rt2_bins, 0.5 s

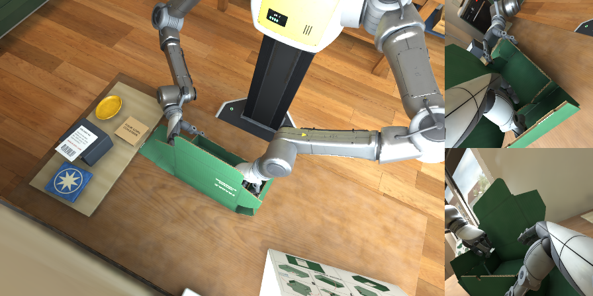R 535 -108 76, 15 94 -30, 96 -6 29, 104, tips 8 -14 130, 24 107 136, 8 106 135, -4 109 129. L 595 105 84, 24 29 -93, 5 95 31, 15, tips 16 -29 122, 18 -73 123, 7 -47 80, -11 -43 71. Base. Camera 951 109 989, -45 -14 -88, -44 89 9

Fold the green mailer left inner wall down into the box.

0 127 128 128 128 128 128 1 128 128 128 128 128 128 128 128 128 128 128 128 125 148 185 101 132 127 201 127 133 128 127 124 128 128 128 128 128 128 128 128 128 128
